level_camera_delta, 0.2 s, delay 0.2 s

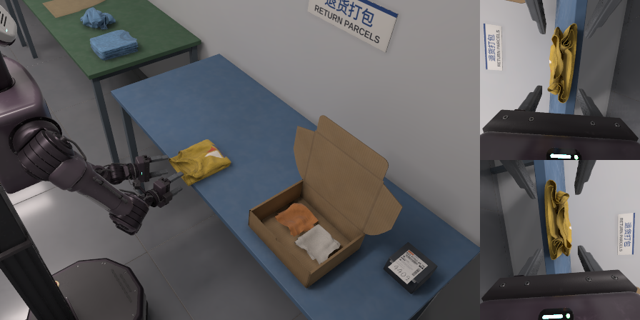R -205 1217 1106, 64 14 75, 11 -99 9, 70. L -276 1217 1201, 89 14 43, -11 99 -8, 70. Base. Camera 2042, 2 70 71, 100 -4 0

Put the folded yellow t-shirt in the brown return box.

R500508500504500495500 L499508500504500495500 B500500500
